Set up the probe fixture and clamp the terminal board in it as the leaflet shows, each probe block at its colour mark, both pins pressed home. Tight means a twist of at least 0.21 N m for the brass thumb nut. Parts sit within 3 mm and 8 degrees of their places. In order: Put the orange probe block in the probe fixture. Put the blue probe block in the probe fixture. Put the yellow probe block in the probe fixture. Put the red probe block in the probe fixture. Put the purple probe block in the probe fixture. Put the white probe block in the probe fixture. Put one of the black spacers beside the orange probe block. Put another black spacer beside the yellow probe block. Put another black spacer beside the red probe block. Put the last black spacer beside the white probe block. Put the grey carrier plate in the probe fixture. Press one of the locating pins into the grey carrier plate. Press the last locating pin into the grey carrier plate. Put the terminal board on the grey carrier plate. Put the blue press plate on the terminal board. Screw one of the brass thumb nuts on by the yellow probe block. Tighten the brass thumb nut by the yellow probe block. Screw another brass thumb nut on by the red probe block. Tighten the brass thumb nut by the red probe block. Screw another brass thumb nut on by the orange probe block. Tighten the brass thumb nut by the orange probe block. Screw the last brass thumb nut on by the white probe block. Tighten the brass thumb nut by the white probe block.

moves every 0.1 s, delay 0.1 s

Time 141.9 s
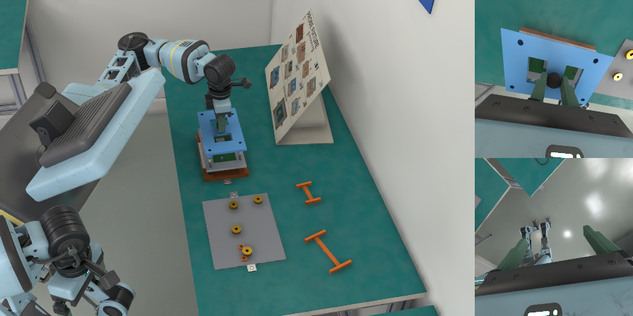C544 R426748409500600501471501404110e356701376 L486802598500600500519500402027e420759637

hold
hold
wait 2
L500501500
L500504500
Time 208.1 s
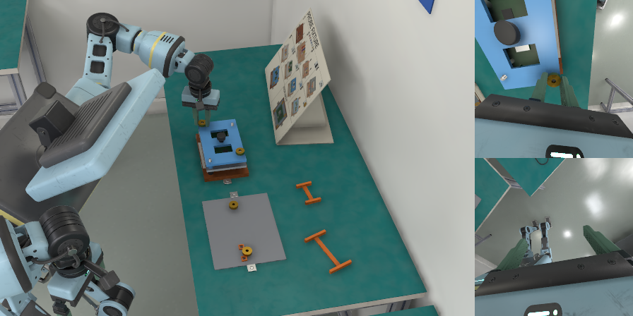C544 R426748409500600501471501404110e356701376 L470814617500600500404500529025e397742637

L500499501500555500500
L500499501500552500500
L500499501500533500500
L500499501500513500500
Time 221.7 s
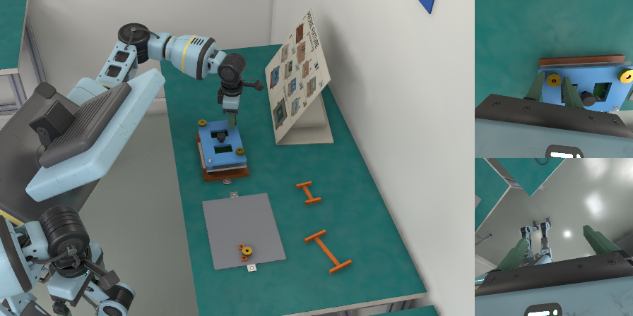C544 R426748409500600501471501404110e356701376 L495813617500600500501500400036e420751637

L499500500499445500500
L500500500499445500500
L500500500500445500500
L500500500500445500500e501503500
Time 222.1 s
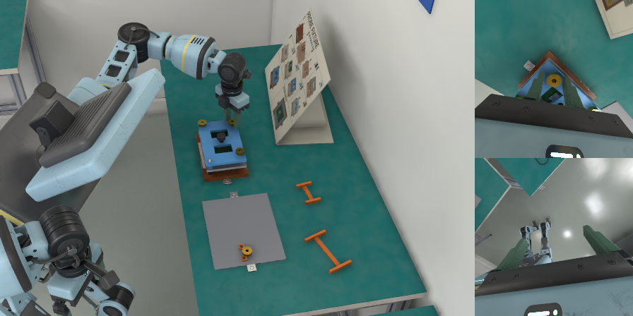C544 R426748409500600501471501404110e356701376 L494813618500600500574500433036e420750637

L500500500500445500500
L500500500500445500500
L500500500500445500500
L500500500500445500500
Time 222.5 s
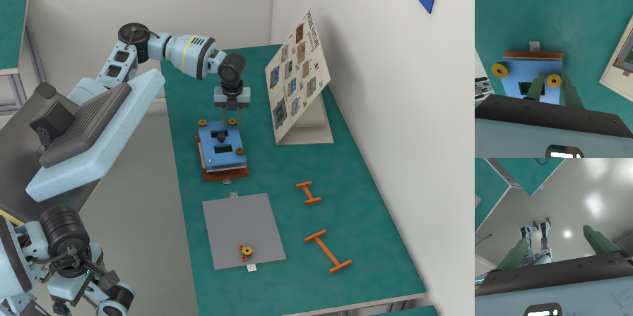C544 R426748409500600501471501404110e356701376 L494813618500600500600500509036e420751637

L500500500500453500500
L500500500500467500500
L500500500500482500500
L500500500500493500500
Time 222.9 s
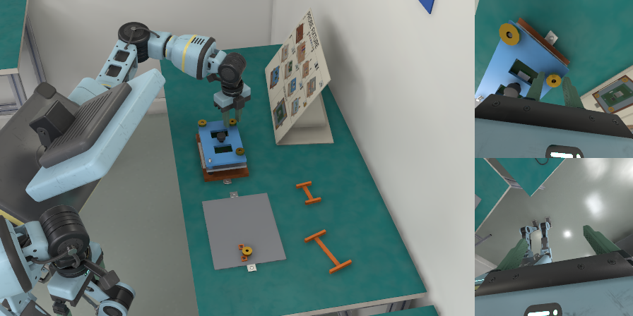C544 R426748409500600501471501404110e356701376 L494813618500600500577500564036e420750636

hold
hold
L500500500500500500464
hold
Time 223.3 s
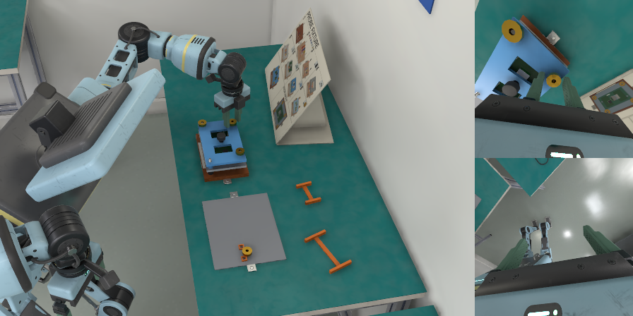C544 R426748409500600501471501404110e356701376 L494813618500600500575500566036e420750636

hold
hold
L500500500500512500500e498504501
L500500500500533500500
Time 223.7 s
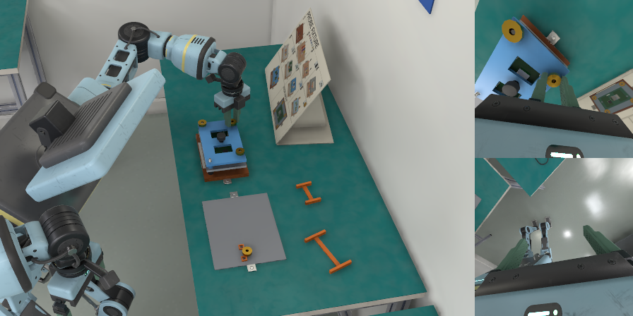C544 R426748409500600501471501404110e356701376 L494813618500600500576500565025e420750636

L500500500500548500500
L500500500500552500500
L500500500500552500500
L500499500500552500500
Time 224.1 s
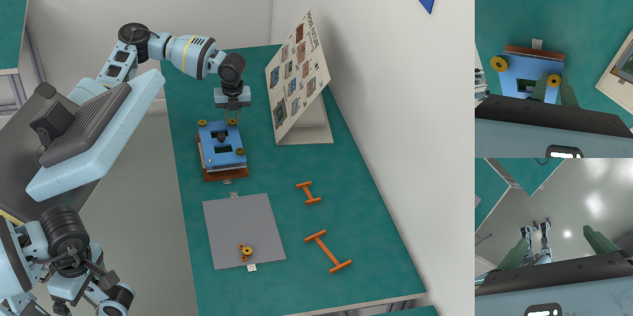C544 R426748409500600501471501404110e356701376 L494813618500600500600500502025e420751637

L500499500500553500500
L500499500500553500500e498503501
L500499500500553500500
L500499500500553500500
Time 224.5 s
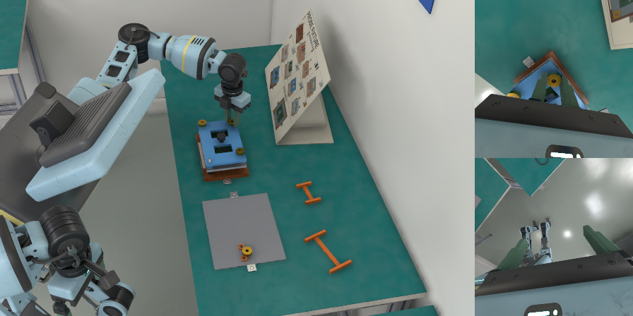C544 R426748409500600501471501404110e356701376 L495813618500600500572500430025e420751637

L500499500500552500500
L499499500500552500500
L499499500500553500500
L499499500500553500500
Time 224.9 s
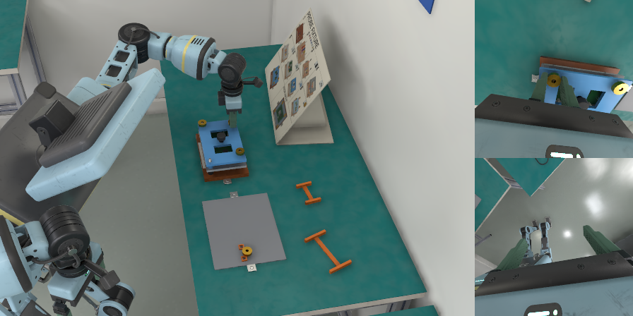C544 R426748409500600501471501404110e356701376 L495813618500600500501500400025e420751637

L499499500500552500500e501504500
L500499500500552500500
L500499501500553500500
L500499501500553500500
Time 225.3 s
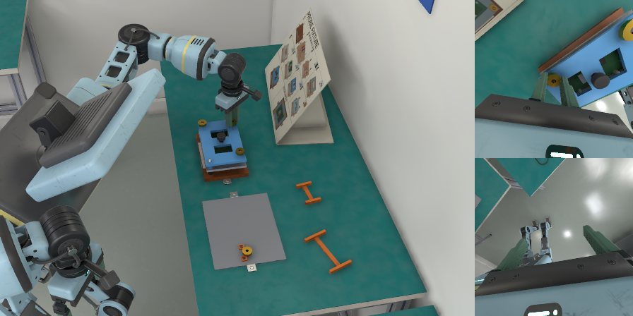C544 R426748409500600501471501404110e356701376 L495813617500600500430500428025e420751637

L500499501500552500500
L500499501500552500500
L500499501500553500500
L500499501500553500500
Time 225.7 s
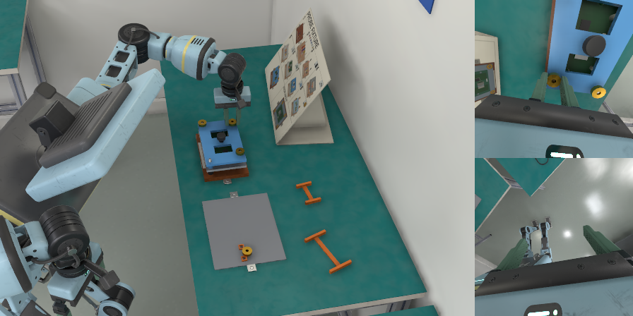C544 R426748409500600501471501404110e356701376 L494813617500600500400500499025e420751637

L500499501500552500500e501503500
L500499501500552500500
L500499501500553500500
L500499501500553500500
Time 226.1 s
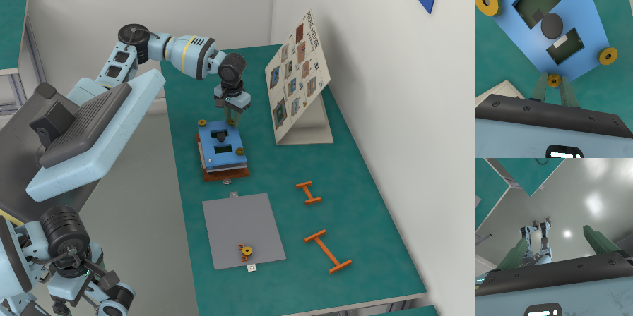C544 R426748409500600501471501404110e356701376 L494813617500600500428500570025e420751637

L500499501500552500500
L501499501500552500500
L501499501500541500500e501502500
L501499500500520500500
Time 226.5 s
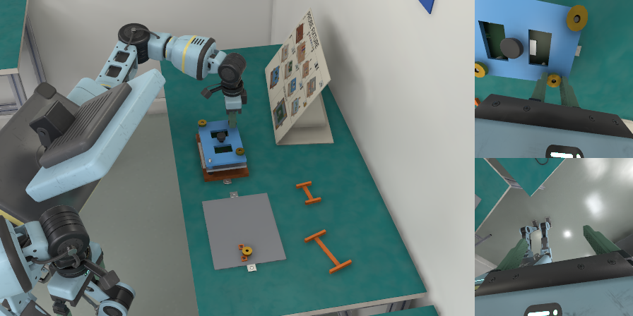C544 R426748409500600501471501404110e356701376 L494814618499600500497500600025e420751637

hold
L500499500500501499500
hold
hold
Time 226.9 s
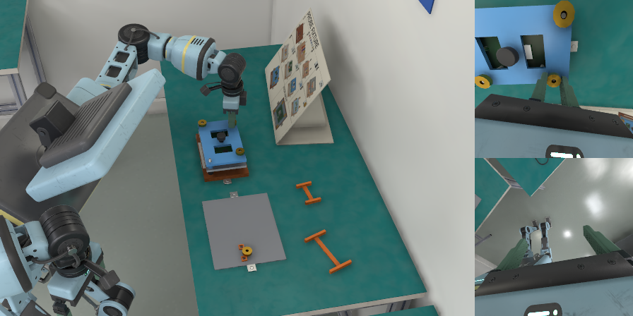C544 R426748409500600501471501404110e356701376 L494814618500600500508500600025e420751637

L501499500500499500511
hold
hold
L500500500
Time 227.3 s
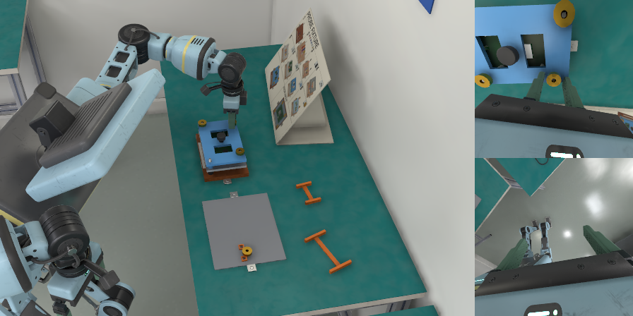C544 R426748409500600501471501404110e356701376 L495813618500600500507500600036e420751637

L500500500500488500500
L500500500500466500500
L500500500500451500500
L499500500500446500500e500501500
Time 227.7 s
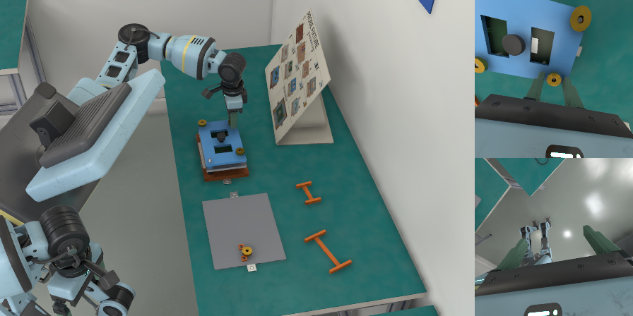C544 R426748409500600501471501404110e356701376 L495813618500600500474500597036e420751637

L499500500500445500500
L500500500500445500500
L500500500500445500500
L500500500500445500500
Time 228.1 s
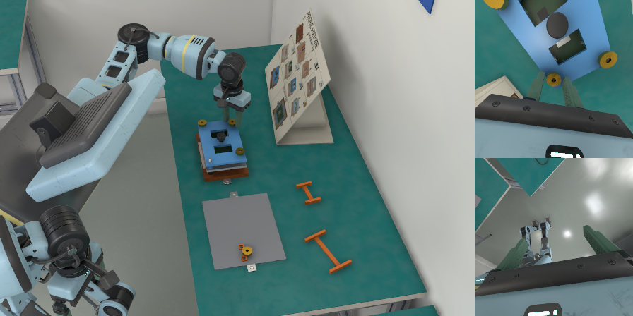C544 R426748409500600501471501404110e356702376 L494813618500600500412500547036e420751637

L500500500500445500500e501502500
L500500500500445500500
L500500500500445500500
L500500500500444500500
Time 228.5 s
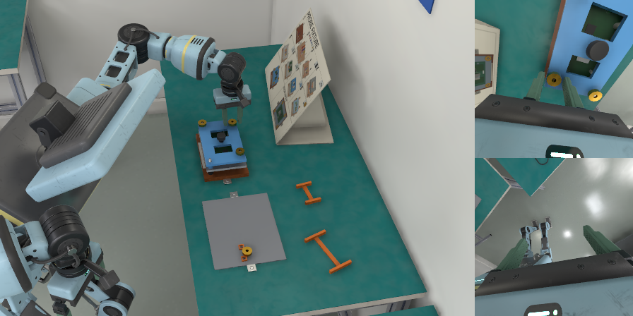C544 R426748409500600501471501404110e356701376 L494813618500600500406500467036e420751637

L500500500500445500500
L500500500499445500500e501502500
L500500500499445500500
L500500500500445500500
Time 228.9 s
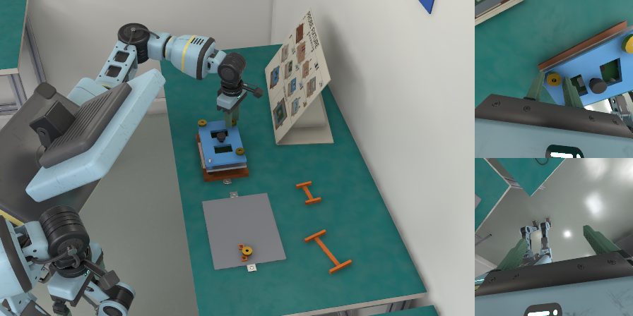C544 R426748409500600501471501404110e356701376 L494813618500600500460500408036e420751637

L500500500500445500500
L500500500500445500500
L500500500500445500500e501502500
L500500500500445500500
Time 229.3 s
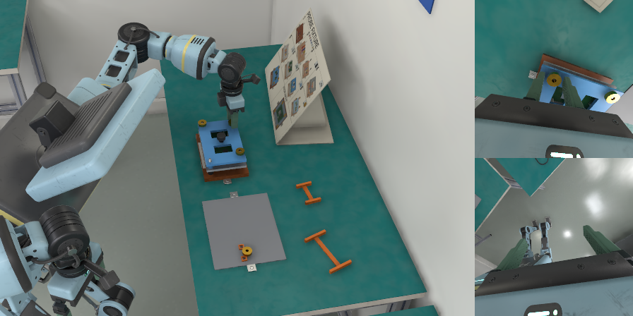C544 R426748409500600501471501404110e356701376 L494813618500600500540500408036e420750637

L500500500500445500500
L500500500500445500500
L500500500500445500500
L500500500500445500500e500501500
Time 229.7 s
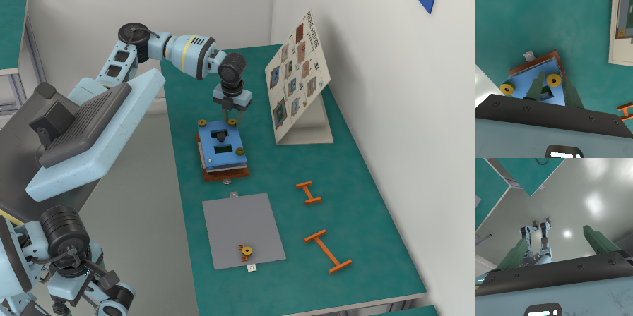C544 R426748409500600501471501404110e356701376 L495813618500600500595500467036e420750637

L500500500500445500500
L500500500500445500500
L500500500500453500500
L500501500500467499500
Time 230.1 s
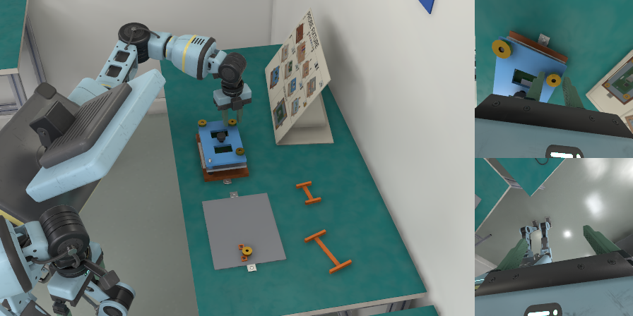C544 R426748409500600501471501404110e356702376 L494813618499600500589500546036e420750636

L500501500500482499500
L500500500500493500500
hold
hold
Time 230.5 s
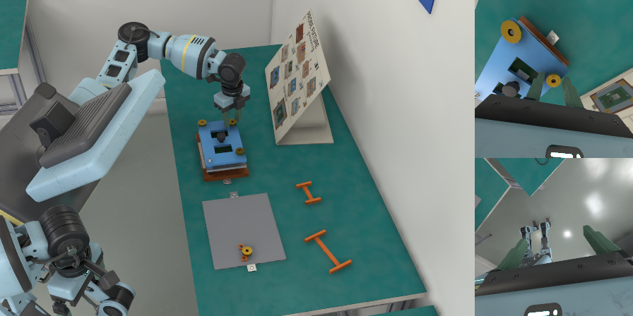C544 R426748409500600501471501404110e356702376 L494813618500600500575500566036e420750636

L500500500500500500464
hold
hold
hold
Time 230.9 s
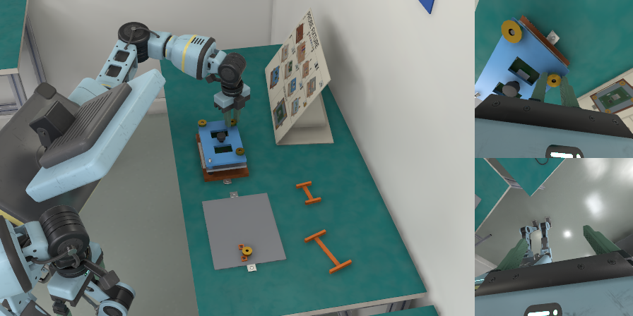C544 R426748409500600501471501404110e356702376 L494813618500600500575500566025e420750636

L500500500500512500500
L500500500500533500500e499505501
L500500500500547500500
L500500500500552500500
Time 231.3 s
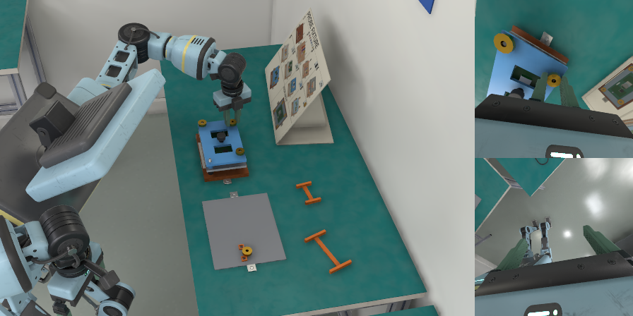C544 R426748409500600501471501404110e356701376 L494813618500600500592500539025e420751637

L500500500500553500500
L500500500500552500500
L500500500500552500500
L500500500500553500500
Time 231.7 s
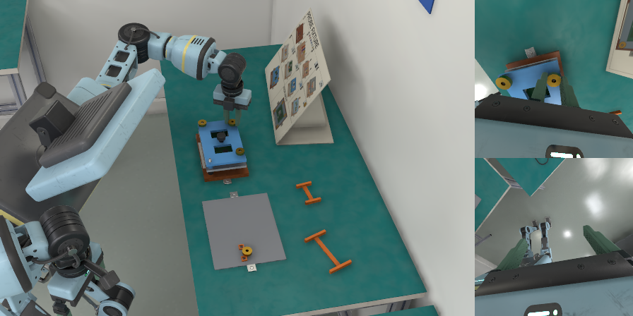C544 R426748409500600501471501404110e356701376 L494813618500600500593500463025e420751637

L500500500500553500500
L500500500500552500500e501503500
L500500500500552500500
L500500500500553500500
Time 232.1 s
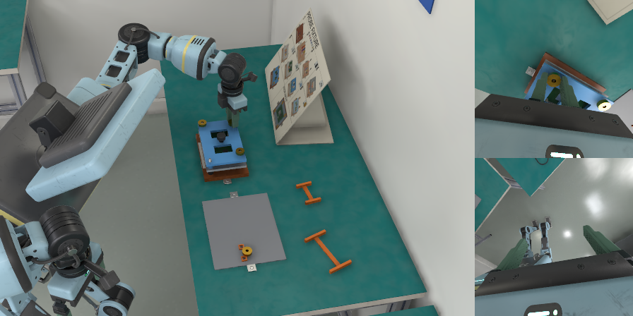C544 R426748409500600501471501404110e356701376 L495813618500600500539500408025e420751637

L499500500500553500500
L499500500500552500500
L499500500500552500500
L500500500500552500500e501502500
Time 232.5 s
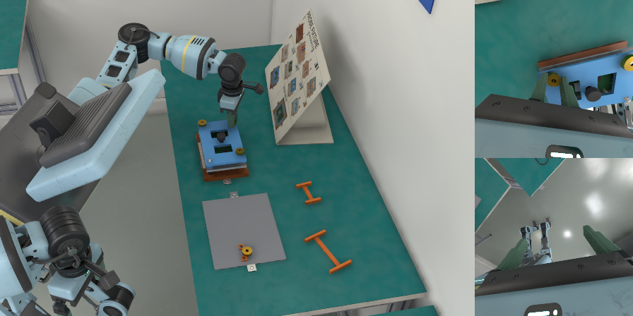C544 R426748409500600501471501404110e356701376 L495813617500600500463500407025e420751637

L500500501500553500500
L500500501500553500500
L500500501500552500500
L500500501500552500500
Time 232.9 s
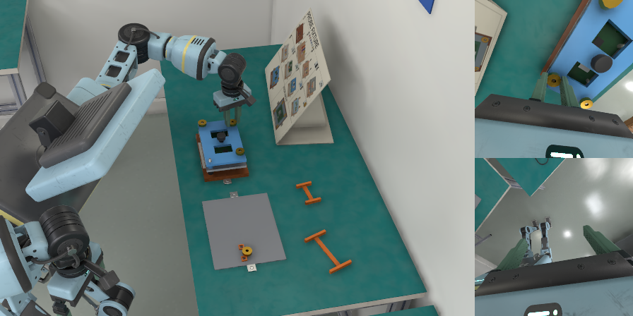C544 R426748409500600501471501404110e356701376 L495813617500600500408500461025e420751637

L500500501500552500500e501503500
L500500501500552500500
L500500501500553500500
L500500501500553500500
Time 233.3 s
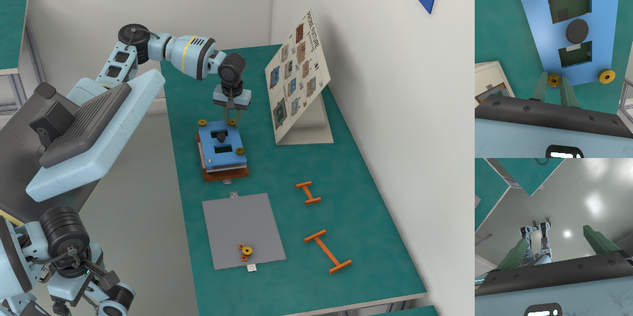C544 R426748409500600501471501404110e356701376 L494814617500600500407500537025e420751637

L500500501500552500500
L500500501500552500500
L500499501500553500500e498503501
L500499501500553500500
